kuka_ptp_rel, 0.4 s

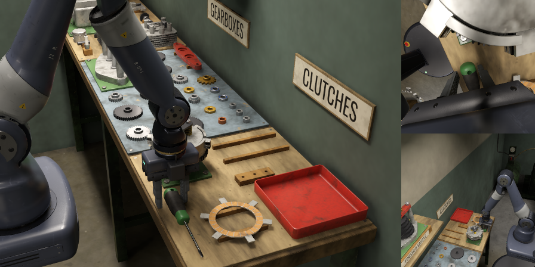R joints 4 37 116 -1 27 -92, 377 -21 17, -1 -1 -100, 100 -2 -1, 46. Torso joints 478. Base. Camera 83 -880 715, 33 79 -51, 92 -39 0

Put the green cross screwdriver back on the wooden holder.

PTP_REL {A1 -0.09, A2 -1.60, A3 0.11, A4 0.04, A5 1.48, A6 0.05}
